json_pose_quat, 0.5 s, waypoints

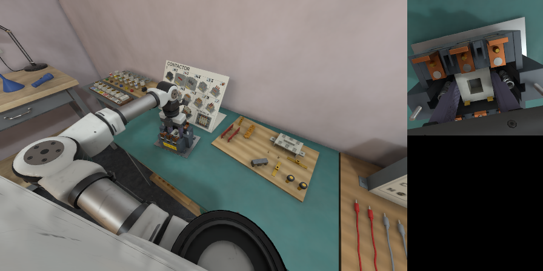R 642 315 67, 0 0 -100, -10 -100 0, 48. Base. Head 20 47. Camera 245 27 552, 64 23 -73, 34 -94 0
{"arm": {"position": [0.642, 0.315, 0.067], "rotation": [0.001, -0.999, 0.048, 0.001], "gripper": 0.048}, "base": [0.000, 0.000, 0.000], "head": [0.345, 0.820]}

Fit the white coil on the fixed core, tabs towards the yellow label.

{"arm": {"position": [0.642, 0.315, 0.068], "gripper": 0.063}}
